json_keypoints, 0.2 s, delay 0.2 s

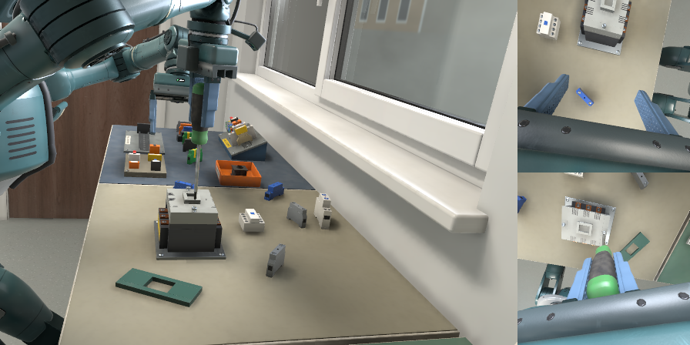R 420 -91 253, 0 1 -100, 49 -87 -1, 29. L 385 145 173, 3 -46 -89, -100 -8 1, 96. Base. Camera 377 -850 402, 19 94 -29, 98 -16 12
{"right": {"points": [419.9, -92.0, 373.2, 408.0, -70.0, 253.4, 431.8, -112.5, 253.1]}, "left": {"points": [380.9, 200.6, 279.7, 327.1, 140.3, 173.8, 442.3, 149.7, 173.1]}, "base": [0.0, 0.0, 0.000]}

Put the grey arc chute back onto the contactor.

{"right": {"points": [420.3, -94.4, 362.8, 415.4, -84.8, 242.8, 425.1, -102.3, 242.7]}, "left": {"points": [381.1, 200.1, 279.5, 327.3, 139.9, 173.6, 442.4, 149.3, 172.8]}}
